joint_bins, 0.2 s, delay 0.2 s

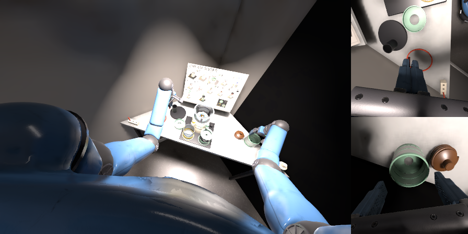R joints 23 34 53 3 -76 -13, 632 -440 919, 20 -4 -98, 18 98 0, 94. L joints 1 23 102 -1 -113 67, 584 227 1077, 21 2 -98, -91 38 -19, 5. Torso joints 801. Base. Camera 97 23 1715, 53 18 -83, 32 -95 0

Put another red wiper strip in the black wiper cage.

128 128 128 128 128 128 255 113 140 121 128 128 134 0 128 128 128 128
